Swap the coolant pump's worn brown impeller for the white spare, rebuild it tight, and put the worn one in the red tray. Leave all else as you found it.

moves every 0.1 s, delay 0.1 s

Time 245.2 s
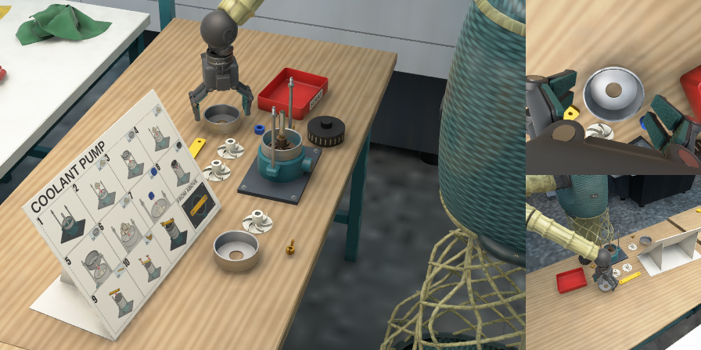C538 R476766670499600500598501520112e561641722

R507449490500500499460e517474502
R510448485500500499460e517473500
R513450482500500499460e517473499
R513449481500500500460e517473498
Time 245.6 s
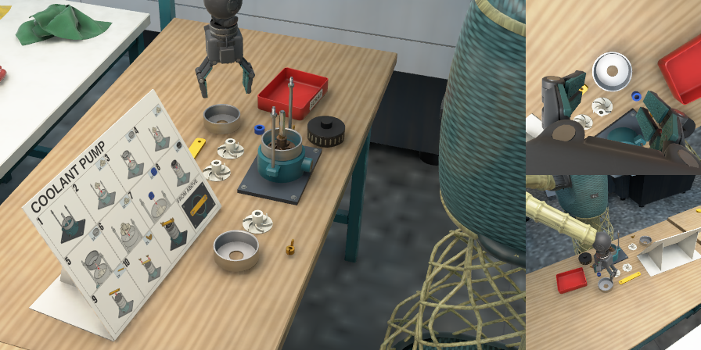C538 R480745665500600500598501521070e569629723

R514450480500500500461e516474497
R516452479e516475496
R518456475e514476494
R522462469e511478492
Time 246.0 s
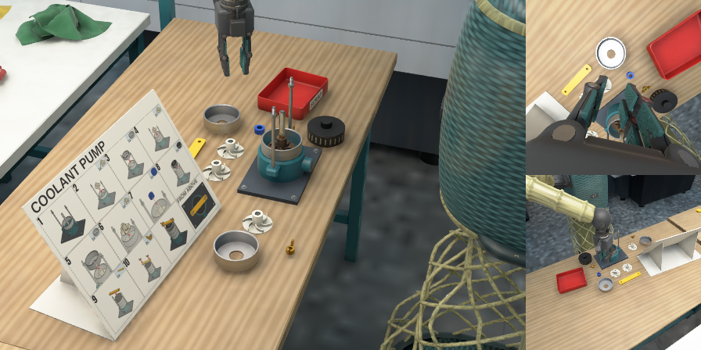C538 R487724656499600500598501521031e576618721

R527473463e507480490
R530483458e502482488
R532492456e498483487
R532497456e494485485
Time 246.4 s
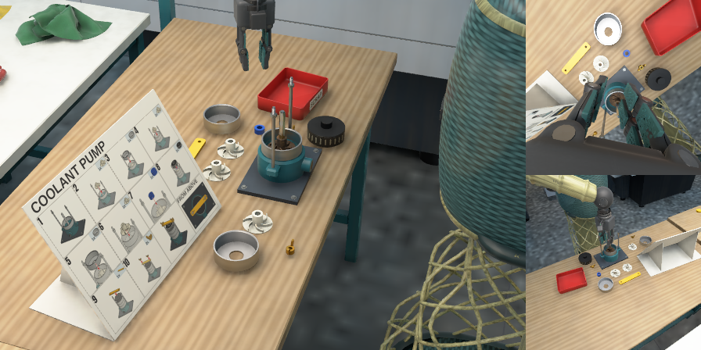C538 R500715639499600500598501521031e578609716

R531501458e492487484
R527505463e490490485
R519516474e486497488
R510530487e481507492
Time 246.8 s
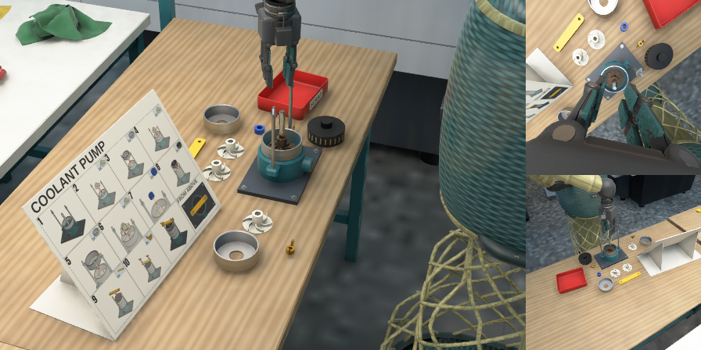C538 R511718623499600500598501521031e574604710

R503536496e481513496
R501531499e484512497
R501519499e490508498
R501507499
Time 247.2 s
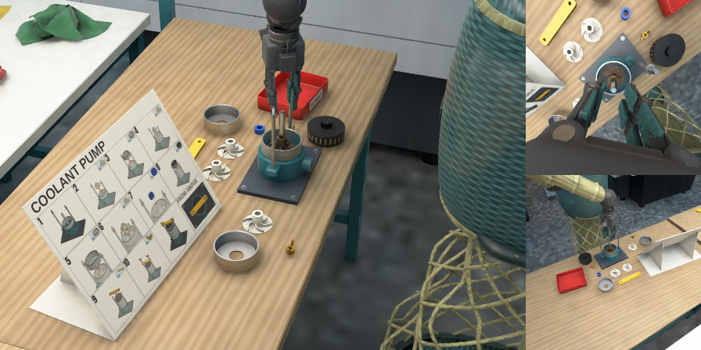C538 R512731622500600500598500521031e567609708

hold
hold
R499509500
R499518500
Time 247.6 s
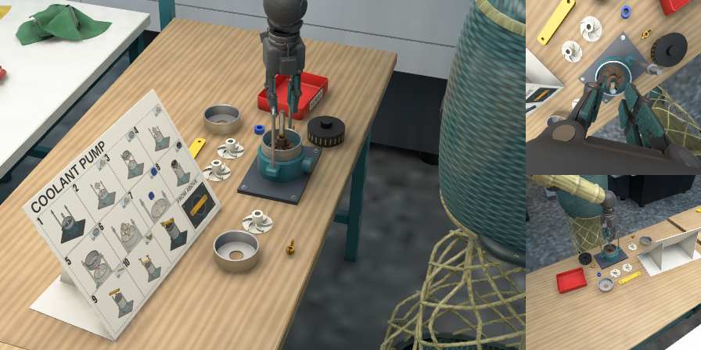C538 R512733622500600500598500521031e566610708

R500525500
R500528500e485513497
R501530499e483516497
R500528500e484515496
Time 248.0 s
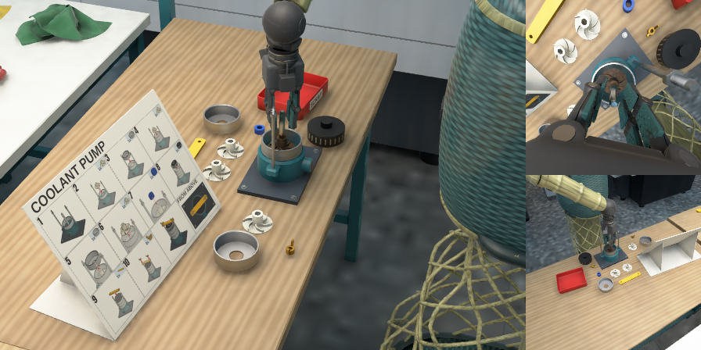C538 R512745622500600500598500521031e559615706

R500523500e487512496
R500518500e490509496
R501512499e494506498
R501506499
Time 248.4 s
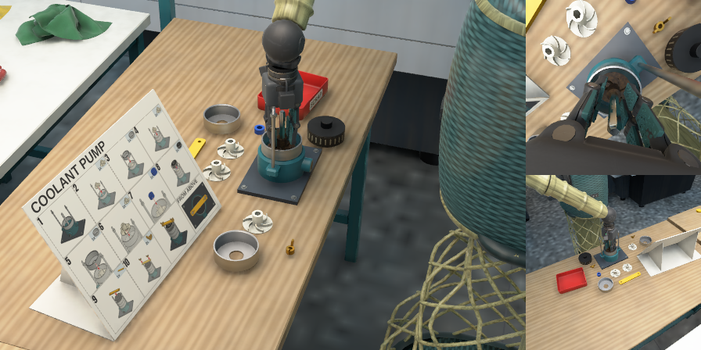C538 R512753622500600500598500521031e555619705

R500502500
R500500500
hold
R500500500500500500469
hold
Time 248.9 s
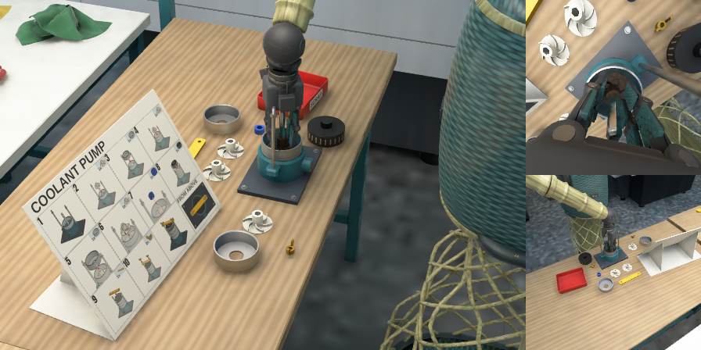C538 R512754622500600500598500521031e554619705

hold
hold
hold
hold
R500490499
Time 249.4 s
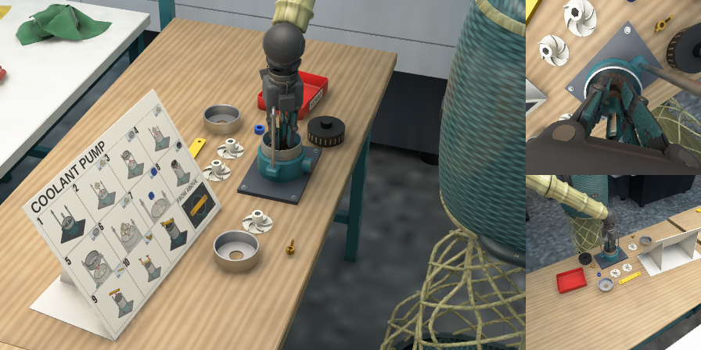C538 R512754622500600500598500521020e554619705

R500479499
R500467499e517485505
R500460499e521483507
R499456499e522481505
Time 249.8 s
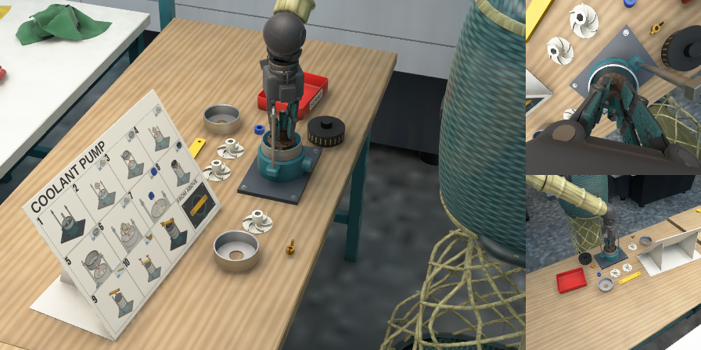C538 R512744623499600499598501520020e562613707

R499455499e523482505
R499455499e524483505
R499455500e524484505
R500458504e524488507
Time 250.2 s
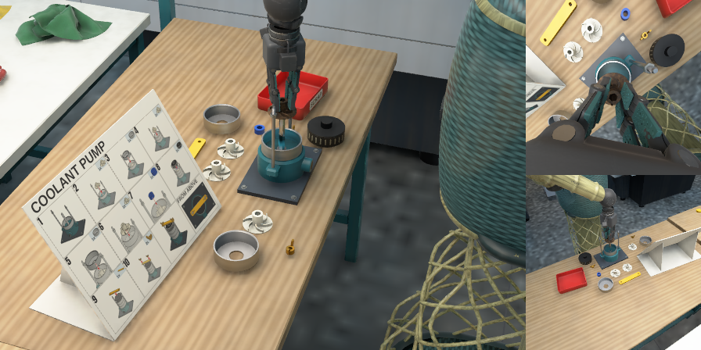C538 R512724622499600500598501521020e572605709

R502464510e524492510
R503477524e527500518
R504490539e532508526
R506499549e535515531
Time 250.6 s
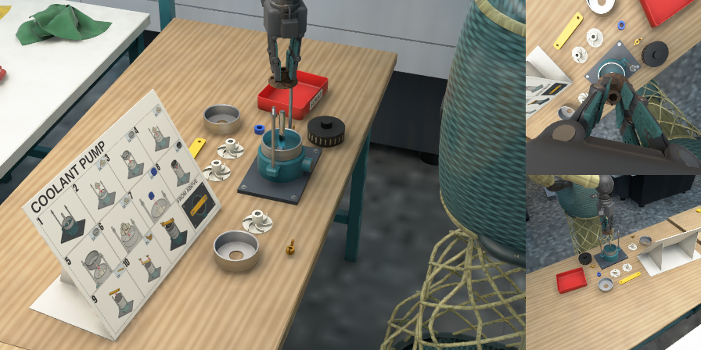C538 R513711630500600500598500521020e585605717

R506500553e538517531
R507501553e539518529
R507504553e537520527
R506510552e532522523
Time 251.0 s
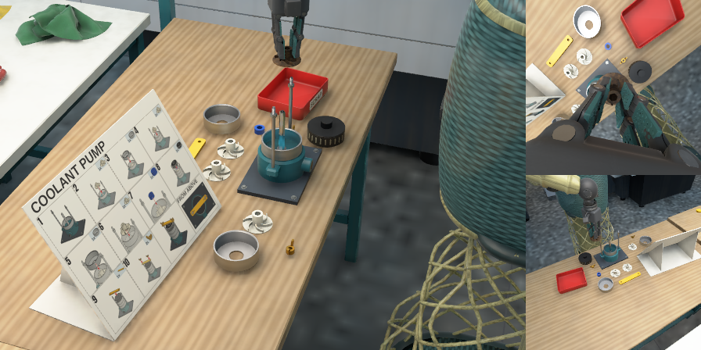C538 R515711653499600499598501521020e602614731

R505517550501501499500e528524521
R505526546e522526519
R505532542e518525517
R504537539e514525515
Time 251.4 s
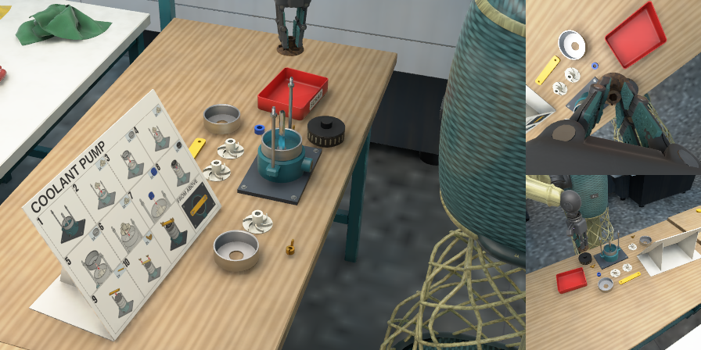C538 R518720674500600499598500520020e613625740

R504540537e512525513
R504541535e509524511
R504542534e510523511
R504542531e506522509
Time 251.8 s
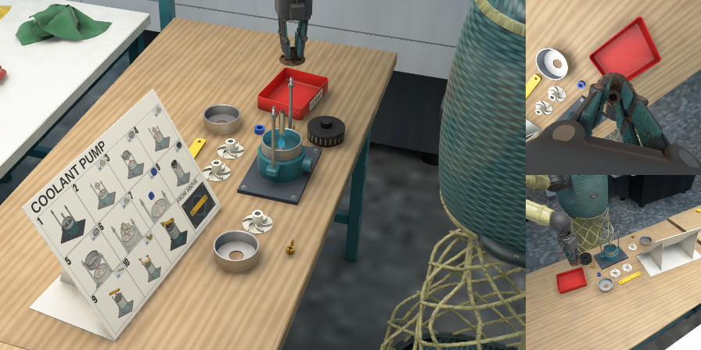C538 R519737690501600499598500520020e617636745

R504541527e503520507
R502533517e499514504
R501525507e496509502
R500512501
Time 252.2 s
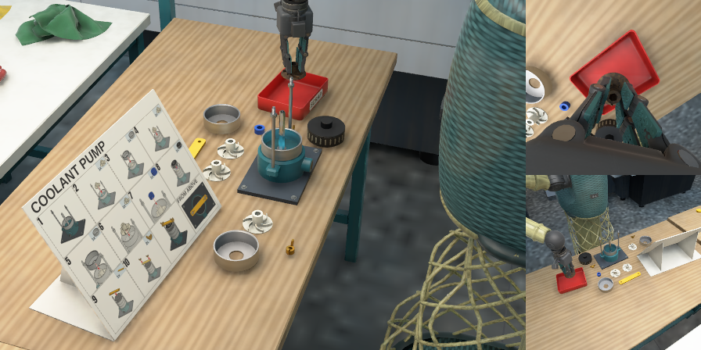C538 R520753700500600499598500520020e617642747

hold
hold
R501500500
hold
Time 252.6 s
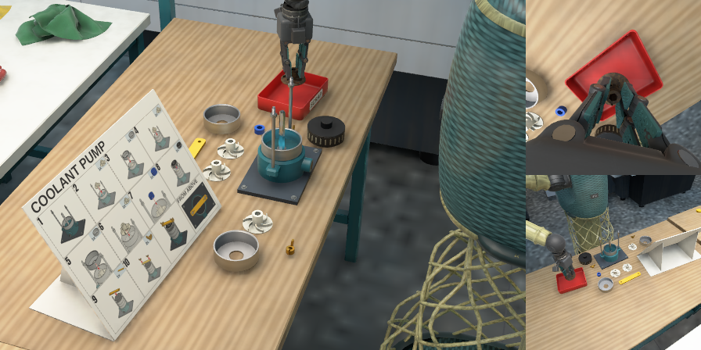C538 R521755700500600500598500520020e617642747

R500505499
R500514499
R500522499
R500526500500499500500
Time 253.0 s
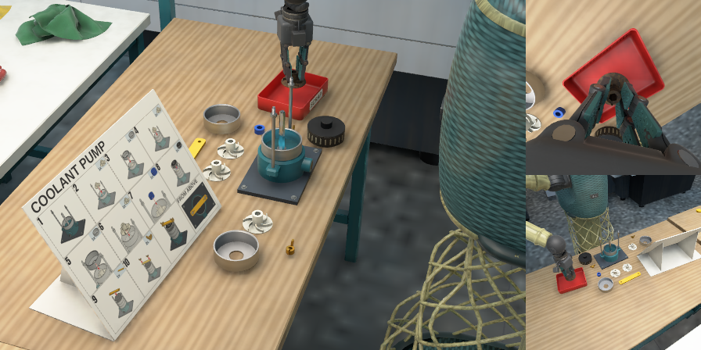C538 R521759700500600500598500520020e614643747

R500523500e491508501
R500516499e493509501
R500511499
R500509499
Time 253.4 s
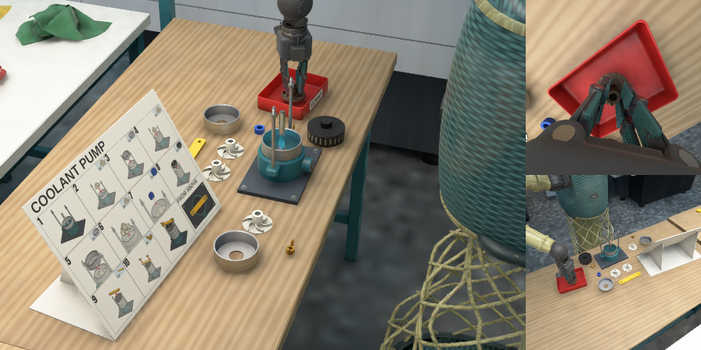C538 R521768700501600500598500521020e611646747

R500506499
hold
hold
R500502500500500500515
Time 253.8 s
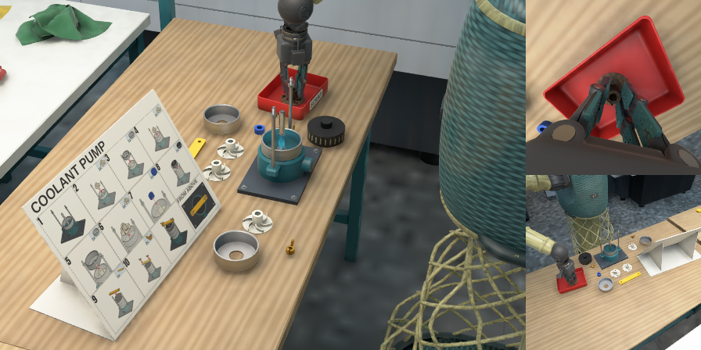C538 R520770700500600500598500521020e610647747

hold
hold
hold
R500493498
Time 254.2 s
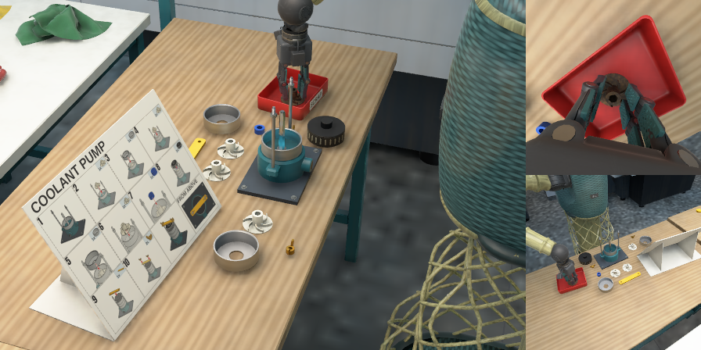C538 R520771700500600499598500521035e610647747

R500481497
R499467492e509487498
R497457484e508484497
R495453477e501482494
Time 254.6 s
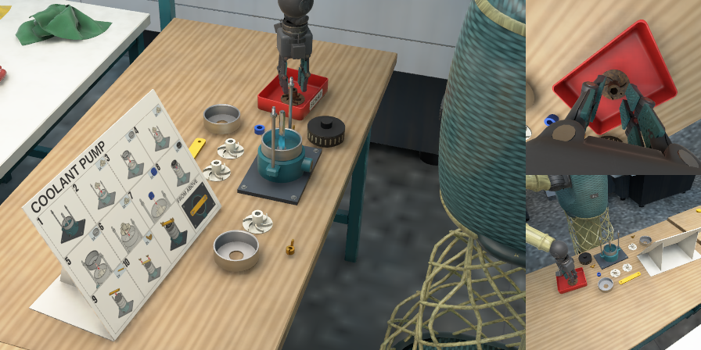C538 R520760698499600500598501521035e614642746

R494454471e496478492
R494455467e492476490
R494457466e489475488
R493456466e488474487
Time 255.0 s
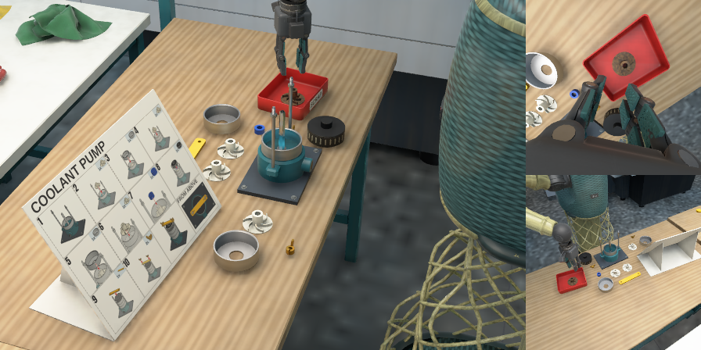C538 R518741685499600500598501521035e611632742

R493457466e489475487
R494460463e486475485
R492465459e480474482
R491473454e473475479
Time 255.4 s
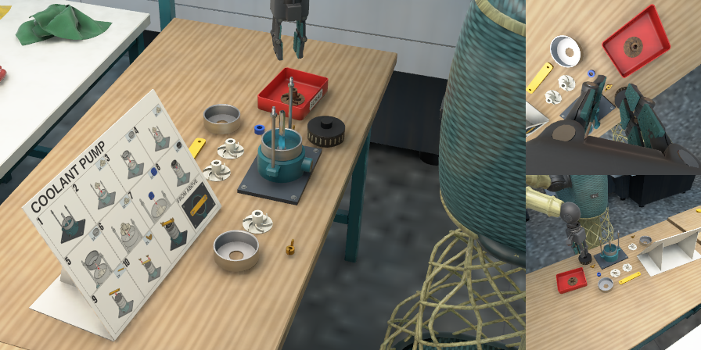C538 R515723670499600500598501521035e605621736

R490481450e467476475
R490489447e463479473
R490495446e460482471
R490499446e459484469
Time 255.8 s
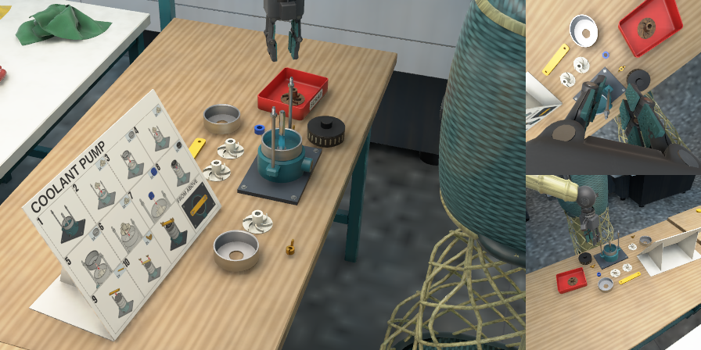C538 R511715648500600500598500521035e589611724

R490501445e459486466
R490501444e460488465
R490500445e461489464
R490500445e462490462
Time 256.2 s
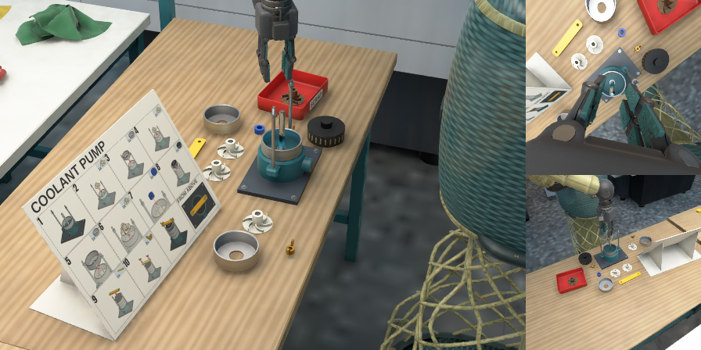C538 R507715624500600500598500521035e571604708

R489500446e464492460
R489501446e466494459
R490501445e467496458
R491506447500501501500e467499458
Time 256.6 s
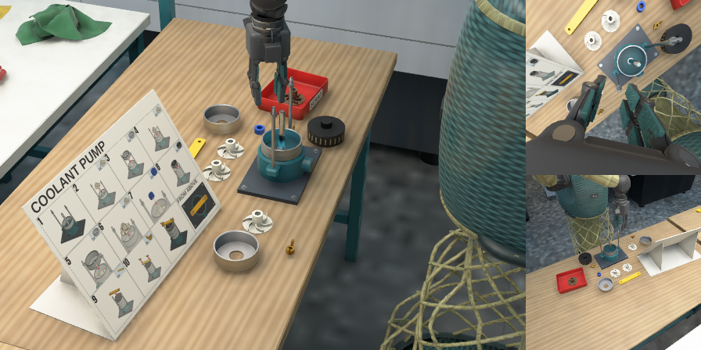C538 R503715601501600500598499521035e556601690

R490514449e466504457
R491527456
R494541468
R496550480e470521474
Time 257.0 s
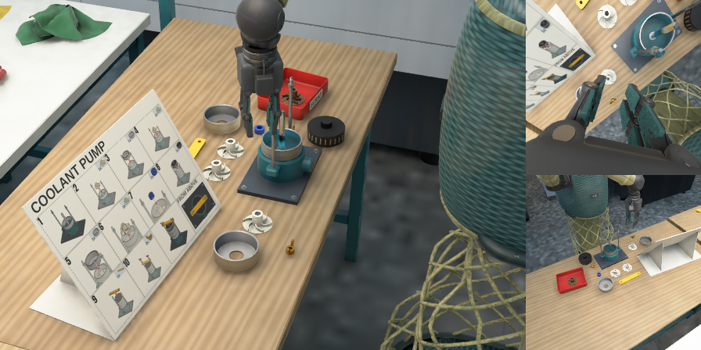C538 R499724581500600501598499520035e542604672

R498554490e473525481
R499555495e475526483
R499553496e477526484
R499546497
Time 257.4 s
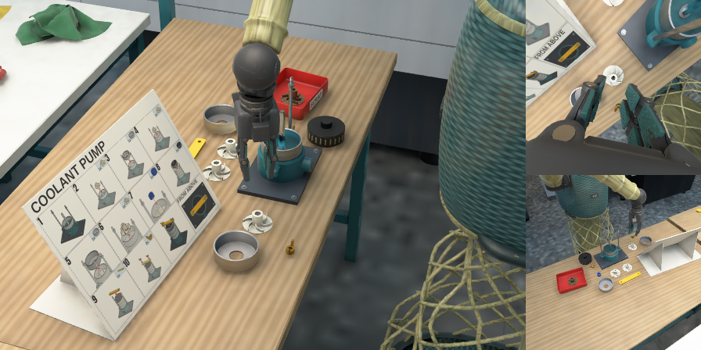C538 R499747576501600500598499520035e530615663

R500534499
R500520501
R500508501
hold
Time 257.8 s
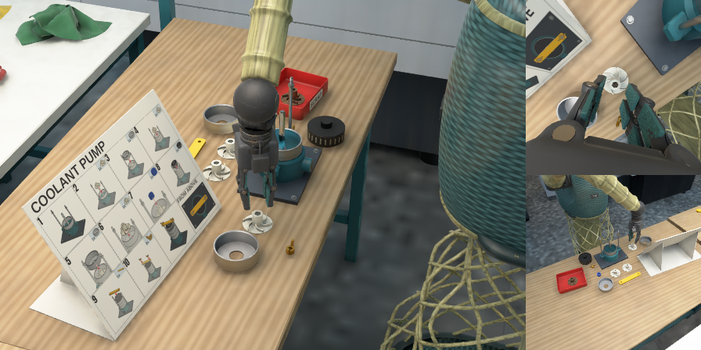C538 R498759575500600500598500520035e526620659

R500500500500499500500
hold
R500500500500500500500
R501502500500502500500
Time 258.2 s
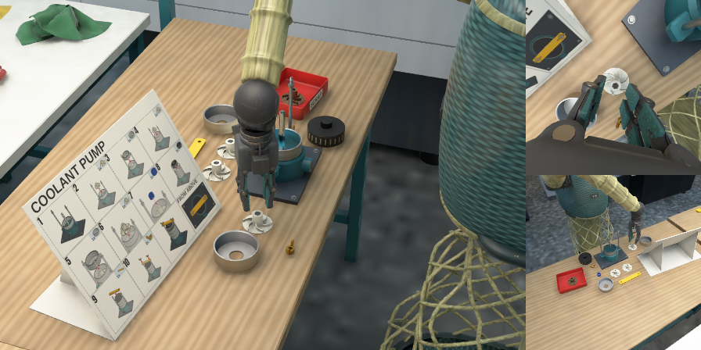C538 R498760575500600500598500521035e526620660

R502505501500505500500
R502511501500506500500
R501517501500506500500e494509495
R501520500500504500500e492513495
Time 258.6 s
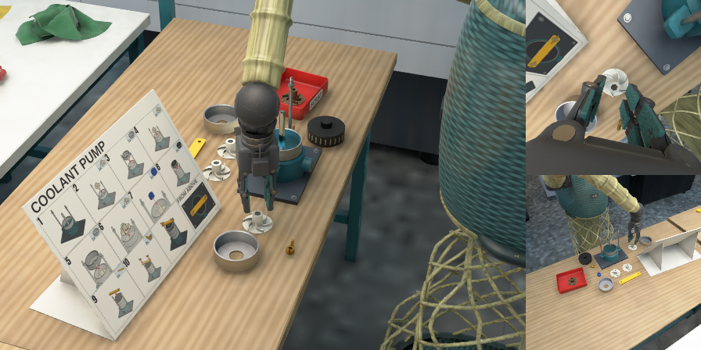C538 R499763576500600500599500514035e525622658

R501518500
R501513500
R500508500
R500504500
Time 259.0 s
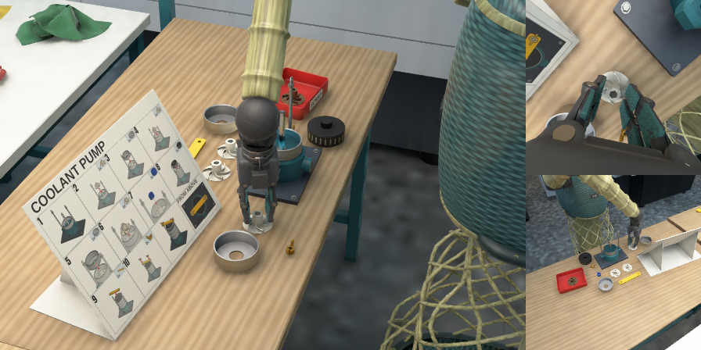C538 R499770576500600500599500511035e522626656

hold
hold
R500500500500500500465
R500500500
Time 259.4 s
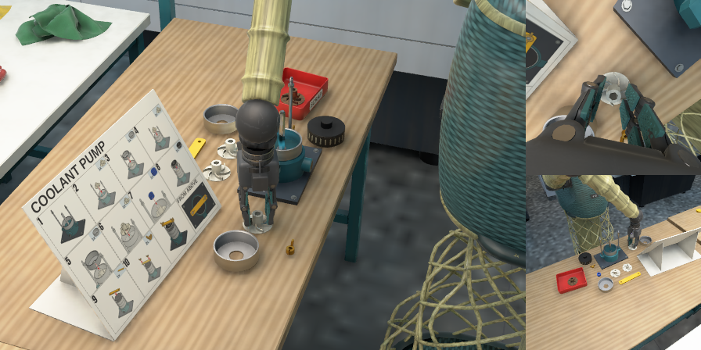C538 R499771576500600500599500511035e522626656

hold
hold
hold
hold
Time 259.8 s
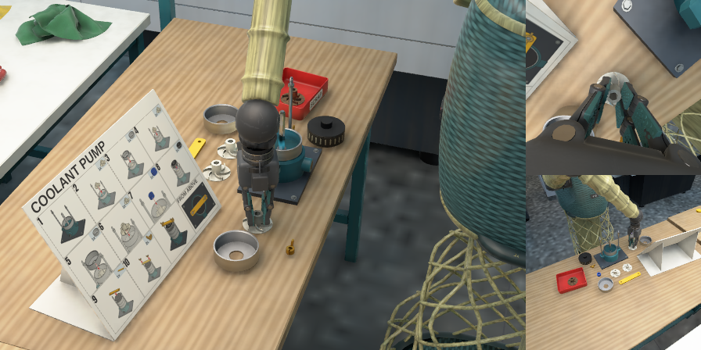C538 R499771576500600500599500511020e522626656

R500487500
R500473500e510484509
R501459500e516478515
R501450500e520474517
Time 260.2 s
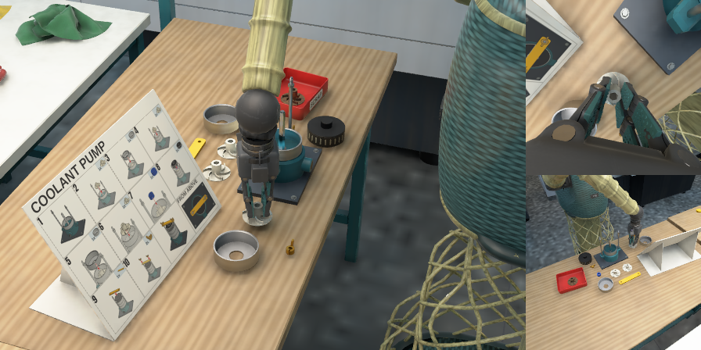C538 R499760576500600500599500511020e526620659

R500446501500499500500e523473519
R500445502e523474519
R501445502500498499500e524476519
R501445503500498499500e524477518
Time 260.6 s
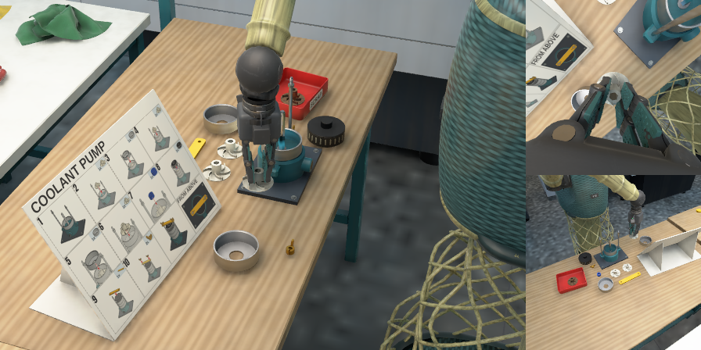C538 R499737577499600500599501513020e537608667

R502446508500498499500e526479521
R504448514500498499500e528481525
R508458527500498500500e530487533
R511470540500498500500e533492540
